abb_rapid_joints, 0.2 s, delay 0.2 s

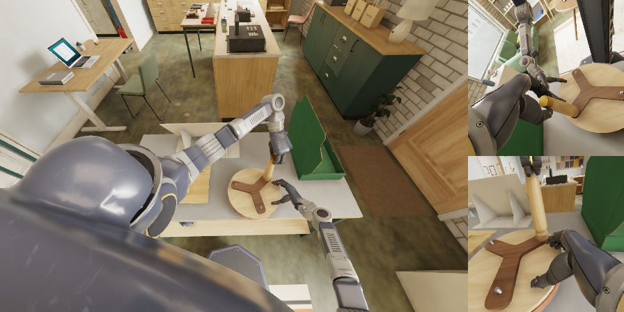R joints 34 18 -64 57 94 -37 -43, 478 32 80, -18 69 -70, 91 39 15, 89, tips 17 -5 125, 21 98 125, 4 99 125, -12 99 122, -28 99 105. L joints 13 58 -43 47 71 -105 -104, 542 99 253, 2 -1 -100, 61 80 0, 18, tips 11 -29 124, 24 -64 125, 6 -60 124, -10 -43 56, -22 -42 51. Torso joints 774. Base. Head 32 54. Camera 120 38 827, 49 31 -82, 53 -85 -1
T_ROB_R: MoveAbsJ [34.0,18.2,-64.2,56.7,93.9,-36.8,-43.1], vmax, fine, tool0;
T_ROB_R: g_MoveTo 88.5;
T_ROB_R: Set_thumb [16.5,-5.1,124.6];
T_ROB_R: Set_index [21.0,98.1,125.3];
T_ROB_R: Set_middle [4.1,98.7,125.3];
T_ROB_R: Set_ring [-12.1,99.2,121.6];
T_ROB_R: Set_little [-27.9,99.0,105.2];
T_ROB_L: MoveAbsJ [13.3,58.1,-43.1,47.3,71.2,-104.9,-104.4], vmax, fine, tool0;
T_ROB_L: g_MoveTo 18.1;
T_ROB_L: Set_thumb [11.5,-28.9,123.8];
T_ROB_L: Set_index [23.5,-63.6,125.1];
T_ROB_L: Set_middle [5.7,-60.4,124.0];
T_ROB_L: Set_ring [-9.7,-43.1,55.7];
T_ROB_L: Set_little [-21.8,-41.6,50.9];
Set_torso [774.3];
Set_base [0.0,0.0,0.0];
Set_head [31.9,53.9];

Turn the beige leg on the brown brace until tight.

T_ROB_R: MoveAbsJ [33.2,18.0,-63.5,55.2,95.0,-36.2,-45.1], vmax, fine, tool0;
T_ROB_R: g_MoveTo 73.6;
T_ROB_R: Set_thumb [2.6,0.7,123.8];
T_ROB_R: Set_middle [4.0,98.5,125.3];
T_ROB_R: Set_ring [-17.8,95.8,122.5];
T_ROB_R: Set_little [-28.0,99.4,105.0];
T_ROB_L: MoveAbsJ [19.0,51.1,-40.3,59.2,68.3,-99.6,-86.5], vmax, fine, tool0;
T_ROB_L: g_MoveTo 23.7;
T_ROB_L: Set_thumb [11.7,-25.5,123.8];
T_ROB_L: Set_index [23.3,-66.7,125.2];
T_ROB_L: Set_middle [5.6,-64.3,124.4];
T_ROB_L: Set_ring [-9.8,-43.3,55.6];
T_ROB_L: Set_little [-21.3,-41.1,51.6];
Set_base [-0.1,0.1,0.0];
Set_head [31.8,53.9];
